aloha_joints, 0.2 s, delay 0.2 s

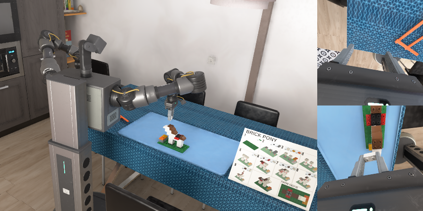R joints 130 62 -127 131 -78 13 64, 384 -401 187, 0 0 -100, -100 -1 0, 30. L joints -47 136 40 121 -60 17 149, 449 350 188, 0 0 -100, -17 -99 0, 85. Torso joints 670. Base. Camera -1214 -964 1025, 84 34 -41, 40 -91 7
[-0.829, 2.381, 0.699, 2.114, -1.050, 0.288, 2.602, 0.77, 2.272, 1.082, -2.211, 2.294, -1.360, 0.227, 1.123, 0.28, 0.670, 0.000, 0.000, 0.000]

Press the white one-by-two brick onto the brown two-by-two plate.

[-0.829, 2.381, 0.699, 2.115, -1.050, 0.287, 2.603, 0.77, 2.248, 1.145, -2.227, 2.366, -1.369, 0.164, 1.312, 0.18, 0.671, 0.000, 0.000, 0.000]
